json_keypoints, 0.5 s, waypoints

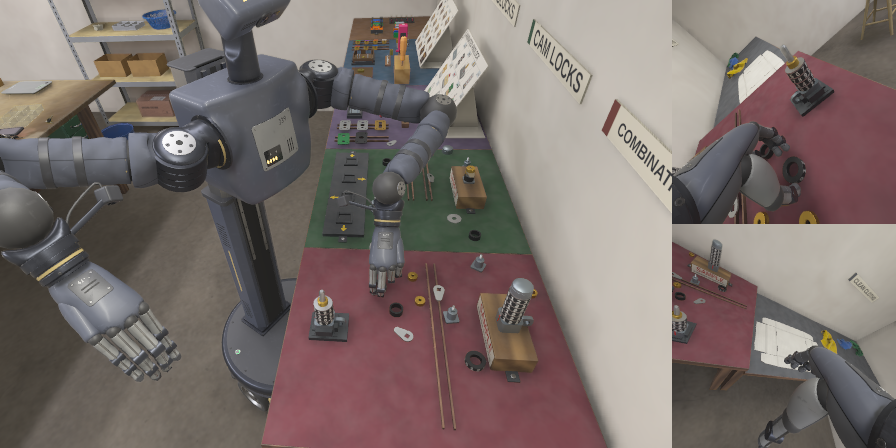R 330 -500 273, 0 0 -100, 100 9 0, 96, tips 15 -12 123, 21 106 124, 4 106 125, -13 107 122, -28 104 102. L 439 -41 31, 0 0 -100, -50 87 0, 49, tips 15 -15 124, 24 -79 125, 6 -79 125, -10 -40 66, -22 -39 60. Camera 759 -568 753, -48 58 -66, 79 60 -5
{"right": {"points": [330.0, -499.8, 393.3, 272.5, -505.4, 273.1, 388.0, -494.5, 273.4], "thumb": [15.0, -12.1, 123.1], "index": [21.1, 105.7, 124.2], "middle": [4.0, 106.3, 125.3], "ring": [-12.5, 106.7, 121.6], "little": [-28.2, 104.4, 102.2]}, "left": {"points": [438.7, -41.2, 150.7, 422.0, -11.0, 30.7, 456.2, -71.0, 30.7], "thumb": [14.6, -14.9, 124.2], "index": [23.6, -78.9, 125.3], "middle": [6.4, -78.8, 124.8], "ring": [-10.0, -39.9, 65.9], "little": [-21.6, -38.8, 59.5]}}

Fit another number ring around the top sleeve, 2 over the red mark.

{"right": {"points": [330.0, -500.0, 393.2, 272.5, -505.6, 273.1, 388.0, -494.7, 273.3], "thumb": [14.9, -12.0, 123.1], "ring": [-12.6, 106.7, 121.6]}, "left": {"points": [439.0, -40.7, 134.3, 422.4, -10.7, 14.3, 456.5, -70.5, 14.4], "thumb": [14.6, -15.0, 124.2], "index": [23.6, -79.0, 125.3], "middle": [6.4, -78.9, 124.8], "ring": [-10.1, -40.1, 65.6], "little": [-21.4, -38.8, 59.6]}}
